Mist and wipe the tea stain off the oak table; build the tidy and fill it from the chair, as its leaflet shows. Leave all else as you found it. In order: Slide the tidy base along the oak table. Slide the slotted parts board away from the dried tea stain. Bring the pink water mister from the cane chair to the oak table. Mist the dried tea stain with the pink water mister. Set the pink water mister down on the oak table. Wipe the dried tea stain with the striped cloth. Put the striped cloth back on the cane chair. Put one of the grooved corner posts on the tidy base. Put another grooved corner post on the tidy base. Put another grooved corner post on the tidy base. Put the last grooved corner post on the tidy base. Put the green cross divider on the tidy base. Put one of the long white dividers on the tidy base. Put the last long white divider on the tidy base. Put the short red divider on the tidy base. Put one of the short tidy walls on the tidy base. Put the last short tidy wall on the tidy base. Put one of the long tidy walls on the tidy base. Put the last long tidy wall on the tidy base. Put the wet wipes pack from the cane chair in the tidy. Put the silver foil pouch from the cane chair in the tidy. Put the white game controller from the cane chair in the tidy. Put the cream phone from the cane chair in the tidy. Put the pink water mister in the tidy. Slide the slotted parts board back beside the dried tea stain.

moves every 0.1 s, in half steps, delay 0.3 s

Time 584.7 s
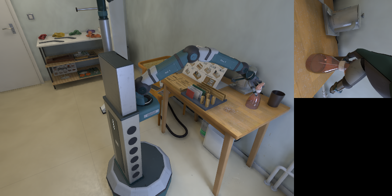C535 R688649481544579457570500571096t514495624i521588625m504629620e563579472

R490498518500498500500
R486498524500496500500
R484498526500496500500
R478488534500494500500
R468474542500494500500
R454452537500494500500
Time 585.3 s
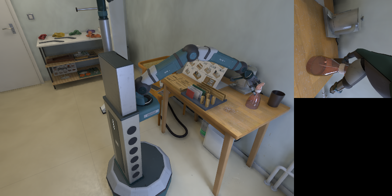C535 R686648485545579458569500573096t514495624i521588625m504629620e561577474

R448438525500496500500
R464454512
R486482506500498502500
hold
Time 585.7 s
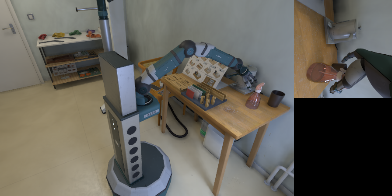C535 R680643492547579459566500575096t514495624i521588625m504629620e557571475

hold
hold
Rt501499500i500502500m500498500
Rt501497500i500508501m500493503
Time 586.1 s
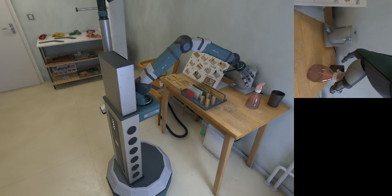C535 R676637493547579460565500576096t514495624i521588625m504629620e552566475

Rt501494499i500514500m500485504
Rt501494499i500514499m500482505
Rm500485503
Ri500503499
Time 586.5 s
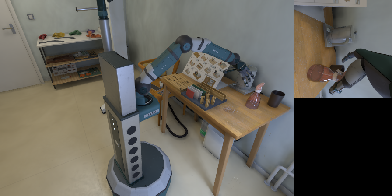C535 R676637493547579460565500576096t514492624i521597626m504621623e552566475

hold
hold
R490490498514514508500t500510501i500494501m500494500
R480482494528528516500t500516501i500488501m500488500
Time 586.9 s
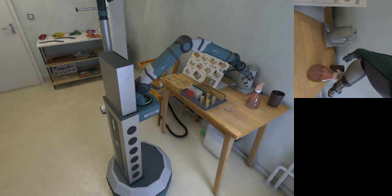C535 R676637493547579460565500576096t515488623i521605625m505607626e552566475

R476476492534536520500i500489501m500489500
R476478492534538520500t500505500i500493499m500489500
R478478492534538520500t500502500i500500499m500495500
R476478492532538520500i500498499m499496500
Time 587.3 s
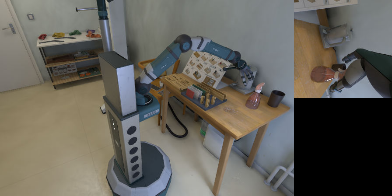C535 R672635493533588467576495564078t515502624i521593626m505596626e551565474

R476480492532540520500t500504500i500501500m499500500
R476480490532540518500t500508500i500497500m500499499
R476480490530540518500t500501500i500498500m500499500
R476482492526538518500t500498500
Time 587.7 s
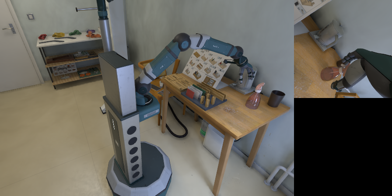C535 R667631492516597481590494543072t515504624i521591625m504591626e549563473

R486488494516526512500
R494494496506510504500
hold
R500500500
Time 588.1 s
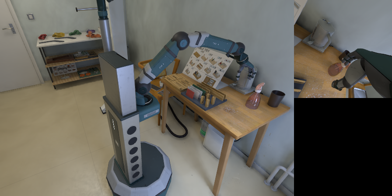C535 R661627491500600499599500515069t515506624i521589625m504590625e547561472

hold
B500500505
B500500514
B500500526
R500500502 B500500537
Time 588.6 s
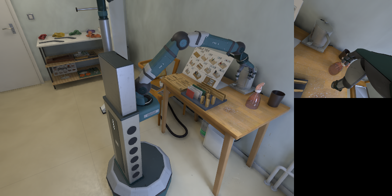C535 R661627491500600500599500513070t515505624i521589625m504590625e546561472

R500500502 B500500546
R498500502 B500500555
R498500502 B500500563
B500500570
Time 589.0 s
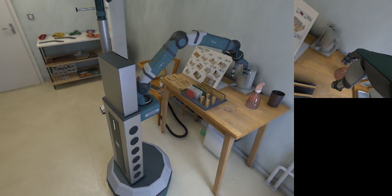C535 R658627506500600500598500521070t515505624i521589625m504590625e545561476

R500500502 B500500575
B500500579
B499500582
B499500583
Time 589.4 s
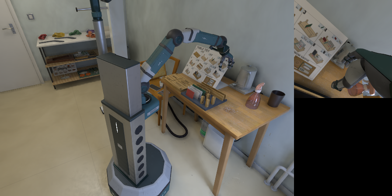C535 R645627538500600500592500539070t515505624i521589625m504590625e541561487

B499500583
R498500502500500500500 B500500582
B500500579
R500500500 B500500574
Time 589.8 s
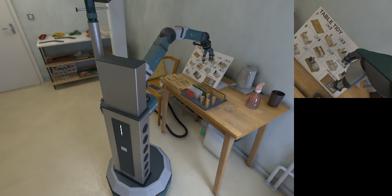C535 R617627579500600500578500562070t515505624i521589625m504590625e529561504

B499500568
B499500562
B500500554
R500498500 B500500545
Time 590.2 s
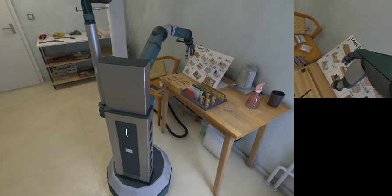C535 R588627607500600500563500578070t515505624i521589625m504590625e518561514

R502500500 B500500535
B499500525
R502500498 B500500514
R502500498 B502500506
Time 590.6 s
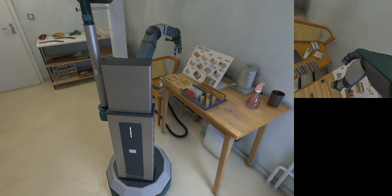C535 R566627620500600500552500586070t515505624i521589625m504590625e509561518

B510500509
B522501519
R498502504 B536501529
B547502536
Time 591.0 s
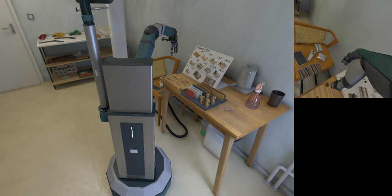C535 R562627622500600500549500587070t515505624i521589625m504590625e508561519

R500502502 B556502544
B562503552
R498500502 B566503555
R498500502 B566503557
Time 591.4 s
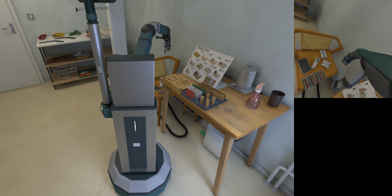C535 R542627650500600500538500592070t515505624i521589625m504590625e500561542

B564503555
B559503552
R500498498 B553502546
B543502537
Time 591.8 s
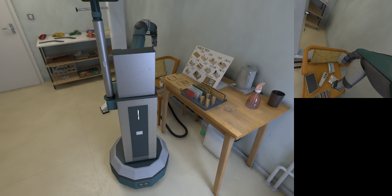C535 R508627685500600500523500597070t515505624i521589625m504590625e486561571

R502498498 B531501527
B518501515
R504498496
hold
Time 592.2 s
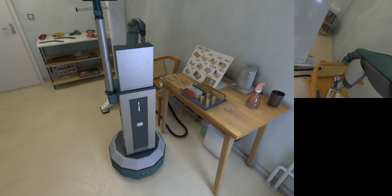C535 R484627705500600500512500599070t515505624i521589625m504590625e475561587

hold
hold
hold
hold
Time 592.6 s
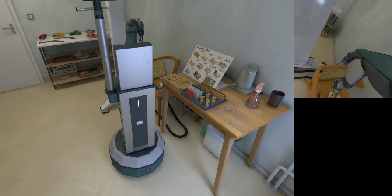C535 R482627707500600500511500599070t515505624i521589625m504590625e472561591

hold
hold
hold
R526532488500504500500 B500500500
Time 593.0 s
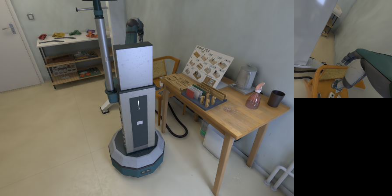C535 R481627707500600500511500599070t515505624i521589625m504590625e472561591

R552564477500510500500
R566580471500512500500
R566580471500512500500
R566580469500512500500
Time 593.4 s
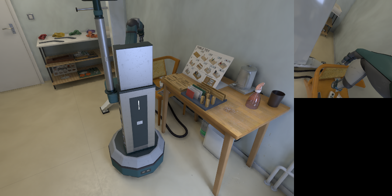C535 R484631705500600500513500599070t515505624i521589625m504590625e472560591

R568580469500512500500
R568580471500512498500
R568580471500512498500
R568580469500512500500
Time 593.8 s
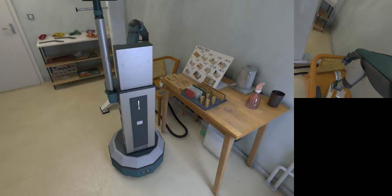C535 R499650699500600500523500597070t515505624i521589625m504590625e478562591

R566580469500512500500
R566580467500512500500
R566582465500512500500
R564580463500512498500
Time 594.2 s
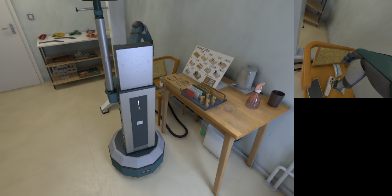C535 R513667693500600500531500595070t515505624i521589625m504590625e484566594

R562580463500512498500
R560580461500512500500
R558582457500512500500
R555582455500512500500
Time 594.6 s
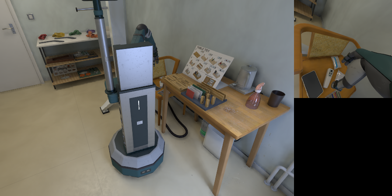C535 R526684686500600500539500592070t515505624i521589625m504590625e492572598

R555582455500512500500
R555582455500512498500
R555582453500512498500
R553580453500512500500
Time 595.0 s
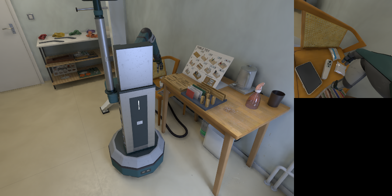C535 R537701677500600499547501588070t515505624i521589625m504590625e500581600

R553580453500512500500
R553582453500512498500
R553582453502512498500
R553582453502514500500
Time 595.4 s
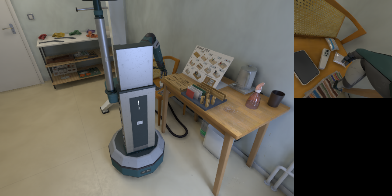C535 R548718668500600499555501584070t515505624i521589625m504590625e509592602

R549576455500512500500
R532548470500508500500
hold
R504500498
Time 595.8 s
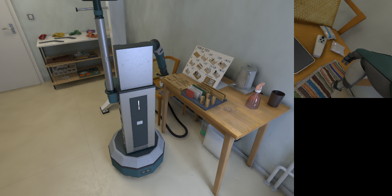C535 R559735659500600500562500578070t515505624i521589625m504590625e517605601

hold
R500506500
R490532506500498500500
R480560512500496500500
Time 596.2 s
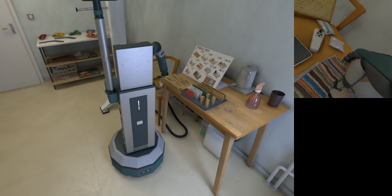C535 R560738657500600500563500577070t515505624i521589625m504590625e519607601

R480568510
R486558506
R494544504
R498534502
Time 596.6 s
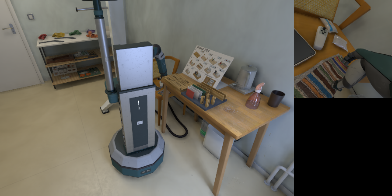C535 R558746659500600500562500578070t515505624i521589625m504590625e518613602

R500520500
hold
R498504500500500500500
hold
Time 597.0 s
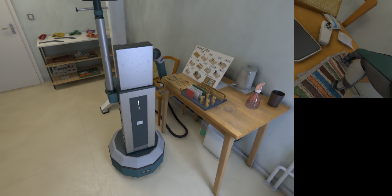C535 R557754659500600500562500579070t515505624i521589625m504589625e518623604

Rt500505500i500495500m500495500
hold
Rt500505500i500495500m500495500
Rt500505500i500495500m500495500
Rt500505500i500495500m500495500
Rt500505500i500495500m500495500
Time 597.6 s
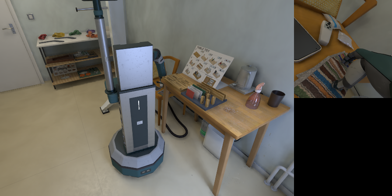C535 R557754659500600501562499579065t515507624i521586625m504587625e518623604

Rt500505500i500495500m500495500
Rt500505500i500495500m500495500
Rt500505500i500495500m500495500
Ri500495500m500495500
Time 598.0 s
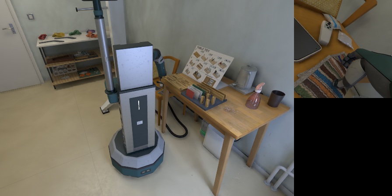C535 R557754659500600500562500579056t515510624i521581625m504582625e518623604

Rt500505500i500495500m500496500
Ri500495500m500496500
Rt500499500i500495500m500496500
Ri500495500m500496500
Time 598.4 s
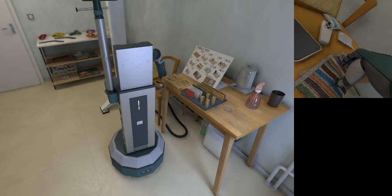C535 R557754660500600500562500579047t515514624i521576625m504576625e518623604

Ri500495500m500496500
Ri500495500m500496500
Ri500495500m500496500
Ri500495500m500496500
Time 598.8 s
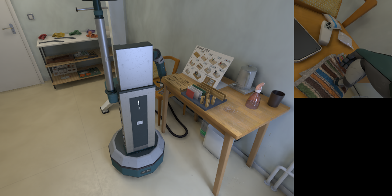C535 R557754660500600500562500579040t515515624i521570625m504571625e518623604

Ri500495500m500496500
Ri500494500m500496500
Ri500494500m500496500
Ri500494499m500496500
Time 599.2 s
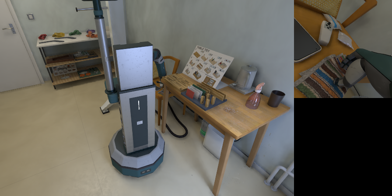C535 R557754660500600501562500579036t515514624i521565626m504566625e518623604

Ri500494499m500496500
Ri500494500m500496500
Rm500496500
Ri500495500m500496500
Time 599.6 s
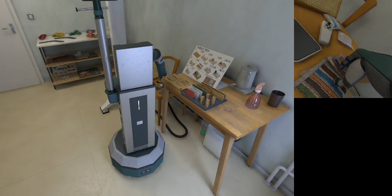C535 R557754660500600501562500579031t515514624i521559626m504562625e518623604

Ri500494499m500496500
Ri500494499m500496500
Rm500496500
Rm500496500
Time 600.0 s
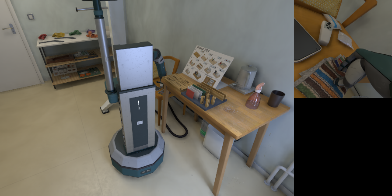C535 R557754660500600500562500579026t515514624i521553626m504557625e518623604

Rm500496500
Rm500496500
Rt500504500i500501500m500498500
Rt501516499i499495498m500498499
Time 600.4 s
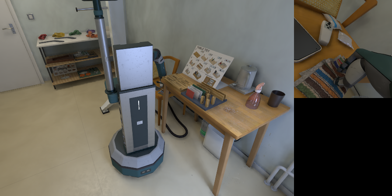C535 R557754660500600500562500579020t515514624i521548625m504552625e518623604

Rt502526495i499488495m501496497
Rt503532492i498484492m501493496
Rt502526492i499485492m501492496
R500502498
